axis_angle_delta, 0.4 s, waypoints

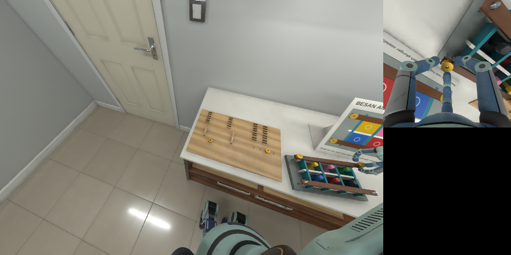R 462 -454 885, 1 -1 -100, -24 97 -1, 34, tips 0 -25 146, 22 13 147, -21 12 146. Base. Head 19 58. Camera 40 233 1473, 51 18 -84, 33 -94 0

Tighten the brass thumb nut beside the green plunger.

position: 0.0 0.0 0.1; rotation: -0.01 0.03 1.00 17.5; gripper: 3.5; thumb: 0.0 0.0 0.0; index: 0.1 0.0 0.0; middle: 0.0 0.0 0.0
base: 0.0 0.0 0.0
